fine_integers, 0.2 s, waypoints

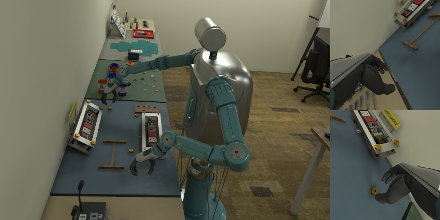R 596 -404 58, 0 0 -100, 87 49 0, 42, tips 15 18 124, 24 75 125, 6 76 125. L 381 359 122, 0 0 -100, -100 0 0, 46, tips 15 -16 124, 21 -77 126, 4 -78 125. Base. Camera 440 1380 1023, -11 -87 -49, -99 7 9
59561,-40355,5847,15828,27121,12,4186,1495,1840,12436,2366,7491,12521,629,7560,12514,38064,35898,12187,-22176,22199,7,4647,1538,-1605,12408,2144,-7739,12579,420,-7765,12542,0,0,0

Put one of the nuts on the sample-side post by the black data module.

59511,-40354,4797,15824,27123,8,3625,1495,2240,12436,2366,7191,12521,629,7160,12514,38062,35900,12185,-22176,22199,7,4667,1550,-1620,12413,2147,-7719,12578,425,-7744,12536,-3,-3,0
